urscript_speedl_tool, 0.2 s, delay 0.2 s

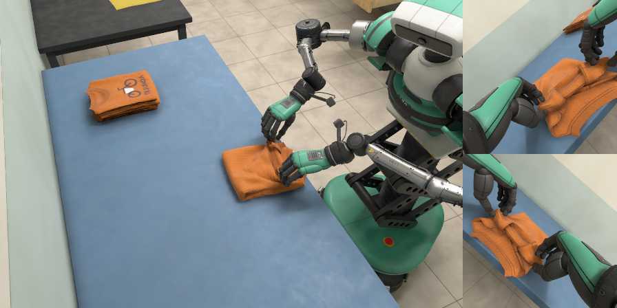R 140 905 917, -26 94 -23, -75 -34 -56, 15, tips 15 33 124, 21 63 125, 4 64 125, -13 64 123, -28 66 110. L 171 904 750, -35 94 1, 94 35 6, 17, tips 15 -31 124, 21 -63 126, 3 -64 125, -13 -65 123, -29 -68 110. Base. Camera 1753, 0 73 68, 100 0 0

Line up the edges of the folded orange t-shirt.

speedl(in_tool([0.004, 0.020, -0.031, 0.22, 0.06, 0.03]), a=5) # right
rq_move(160) # right
set_thumb([-0.001, 0.007, -0.002]) # right
set_index([0.000, -0.006, 0.000]) # right
set_middle([0.001, -0.006, -0.005]) # right
set_ring([0.000, 0.000, 0.000]) # right
set_little([0.000, 0.007, -0.003]) # right
speedl(in_tool([0.000, -0.017, -0.031, -0.23, 0.06, -0.03]), a=5) # left
rq_move(160) # left
set_thumb([0.000, 0.000, 0.000]) # left
set_index([-0.001, 0.008, 0.004]) # left
set_middle([0.000, 0.000, 0.000]) # left
set_ring([0.000, 0.000, 0.000]) # left
set_little([0.000, 0.000, 0.000]) # left
set_base([0.000, 0.000, 0.00])
